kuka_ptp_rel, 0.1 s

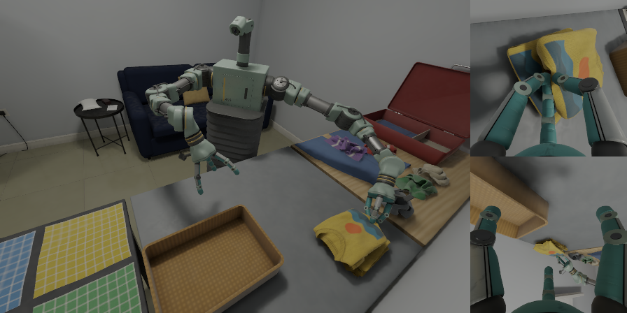R joints 87 13 -80 68 -105 82 58, 611 67 985, 8 52 -85, -88 43 18, 142, tips 0 -82 147, 71 41 147, -71 41 146. L joints 54 77 -69 50 -53 52 -103, 538 677 880, 74 -19 -64, 50 -48 72, 0, tips 0 14 146, 6 0 149, -3 -3 148. Torso joints 340. Base. Camera 1117 225 1492, -78 -15 -61, -25 96 8

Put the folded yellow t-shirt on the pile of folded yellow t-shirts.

L: PTP_REL {A1 -1.11, A2 -0.35, A3 0.90, A4 -1.38, A5 1.96, A6 0.80, A7 -2.32}
L: GRIP(48.1)
